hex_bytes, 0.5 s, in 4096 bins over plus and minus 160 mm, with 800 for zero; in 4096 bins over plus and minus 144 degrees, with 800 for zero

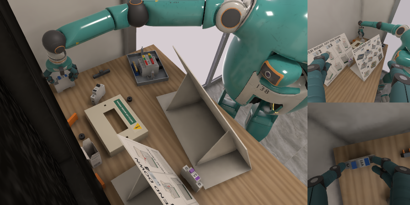R -331 671 638, -20 95 23, 88 8 46, 59, tips 0 -38 145, 12 37 146, -12 38 147. L 472 326 188, -82 40 41, 45 0 89, 126, tips 0 75 145, 12 -74 147, -12 -74 147. Base. Camera 739, 5 78 62, 100 -7 0

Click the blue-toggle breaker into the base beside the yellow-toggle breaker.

800800800800800800A8A8008957F580077F80280077B7F5800800800800800800000800800800800800800800800800800800800
